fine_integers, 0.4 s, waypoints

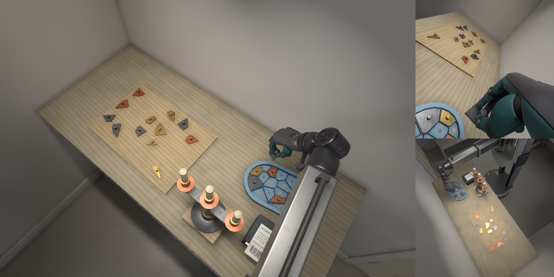R 739 341 203, 0 1 -100, -1 100 1, 8, tips 15 37 122, 24 62 123, 7 59 123, -8 30 73, -17 31 65. Base. Camera 307 217 971, 32 37 -87, 76 -65 1
73907,34074,20333,219,-31396,-85,842,1534,3686,12219,2356,6181,12262,674,5875,12302,-815,2976,7251,-1705,3078,6455,0,0,0

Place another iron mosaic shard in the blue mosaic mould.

72471,33046,9350,3062,-31307,-12,0,1494,3994,12116,2354,6177,12261,650,5533,12161,-830,2972,7086,-1670,3112,6580,2,-25,0
